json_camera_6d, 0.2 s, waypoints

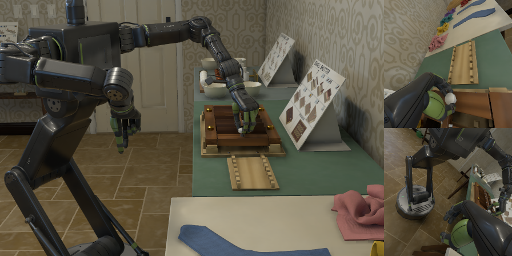R -195 49 1314, 2 95 30, -3 -30 95, 26, tips 15 26 124, 23 68 126, 7 67 125, -10 41 66, -21 39 60. L 180 3 1684, 1 95 30, -54 -25 80, 21, tips 15 -28 124, 24 -64 125, 5 -64 125, -10 -43 56, -22 -42 51. Base. Camera 588, -2 -95 -30
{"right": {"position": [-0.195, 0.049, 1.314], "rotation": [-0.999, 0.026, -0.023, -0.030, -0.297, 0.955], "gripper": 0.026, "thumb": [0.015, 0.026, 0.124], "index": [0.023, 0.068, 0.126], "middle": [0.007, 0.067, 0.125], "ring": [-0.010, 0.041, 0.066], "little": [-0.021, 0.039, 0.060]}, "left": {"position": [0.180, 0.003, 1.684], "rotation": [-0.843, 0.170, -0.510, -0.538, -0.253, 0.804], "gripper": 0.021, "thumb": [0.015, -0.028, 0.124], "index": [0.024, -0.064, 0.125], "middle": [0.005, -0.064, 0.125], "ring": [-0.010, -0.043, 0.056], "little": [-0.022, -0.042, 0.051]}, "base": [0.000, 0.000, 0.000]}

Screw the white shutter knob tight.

{"right": {"position": [-0.194, 0.049, 1.314], "rotation": [-0.999, 0.025, -0.024, -0.030, -0.296, 0.955], "gripper": 0.026, "thumb": [0.015, 0.026, 0.124], "index": [0.023, 0.068, 0.126], "middle": [0.007, 0.067, 0.125], "ring": [-0.010, 0.041, 0.066], "little": [-0.021, 0.039, 0.060]}, "left": {"position": [0.180, 0.001, 1.684], "rotation": [-0.748, 0.214, -0.628, -0.663, -0.225, 0.714], "gripper": 0.008, "thumb": [0.015, -0.027, 0.124], "index": [0.024, -0.065, 0.125], "middle": [0.005, -0.065, 0.125], "ring": [-0.010, -0.043, 0.056], "little": [-0.022, -0.042, 0.051]}, "base": [0.000, 0.000, 0.000]}
